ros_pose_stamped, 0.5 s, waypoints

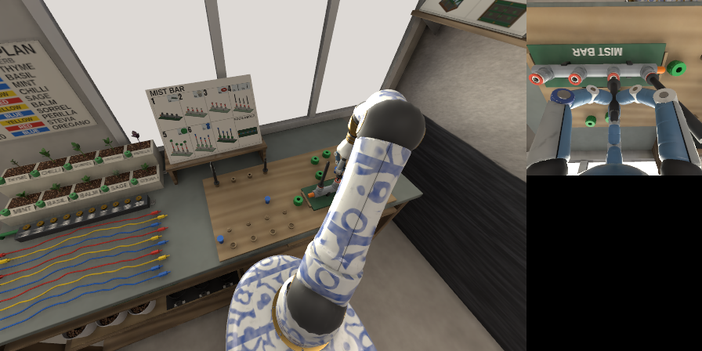R 433 -355 912, 0 1 -100, 51 86 1, 8, tips 0 -12 132, 10 6 132, -10 6 132. Base. Camera 14 125 1514, 62 -22 -75, -34 -94 0
pose: {position: {x: 0.4331, y: -0.3550, z: 0.9124}, orientation: {x: -0.263, y: -0.965, z: -0.005, w: 0.003}}
gripper: {position: 0.0079}
thumb: {thumb_x: 0.0000, thumb_y: -0.0120, thumb_z: 0.1315}
index: {index_x: 0.0105, index_y: 0.0057, index_z: 0.1315}
middle: {middle_x: -0.0103, middle_y: 0.0060, middle_z: 0.1319}
base: {forward: 0.0000, left: 0.0000, turn_left: 0.000}

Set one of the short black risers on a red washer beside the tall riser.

pose: {position: {x: 0.4332, y: -0.3552, z: 0.8968}, orientation: {x: -0.263, y: -0.965, z: -0.004, w: 0.002}}
gripper: {position: 0.0000}
thumb: {thumb_x: 0.0000, thumb_y: -0.0070, thumb_z: 0.1281}
index: {index_x: 0.0025, index_y: 0.0027, index_z: 0.1265}
middle: {middle_x: -0.0033, middle_y: 0.0000, middle_z: 0.1259}
base: {forward: 0.0000, left: 0.0001, turn_left: 0.000}
